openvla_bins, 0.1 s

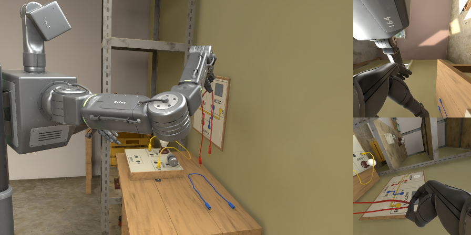R 124 -99 1017, 46 74 50, -22 -45 87, 0, tips 14 32 91, 16 44 91, 5 38 52, -8 36 47, -18 35 43. L -236 92 1042, 76 62 -17, 3 22 98, 81, tips 13 10 103, 18 -89 104, 3 -90 105, -11 -90 102, -24 -88 86. Base. Camera 492, 7 -97 -21

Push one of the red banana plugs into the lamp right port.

128 128 128 128 128 128 1 128 128 128 128 128 128 128 128 128 128 128 128 128 128 128 128 128 128 128 128 128 255 128 128 128 128 128 128 128 128 128 128 128 128 128 128 128 128 128 128
